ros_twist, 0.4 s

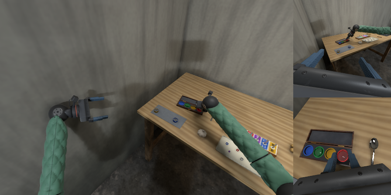R 895 -364 50, 63 -9 -77, -14 -99 0, 34. L 672 266 236, 44 -88 -19, -88 -38 -29, 110. Camera 146 3 765, 76 4 -65, 5 -100 0

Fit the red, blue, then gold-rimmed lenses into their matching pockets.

right_twist: {linear: {x: 0.010, y: 0.005, z: -0.015}, angular: {x: 0.00, y: 0.00, z: 0.00}}
right_gripper: {position: 0.024}
left_twist: {linear: {x: 0.000, y: 0.001, z: 0.000}, angular: {x: 0.00, y: 0.00, z: 0.00}}
left_gripper: {position: 0.110}
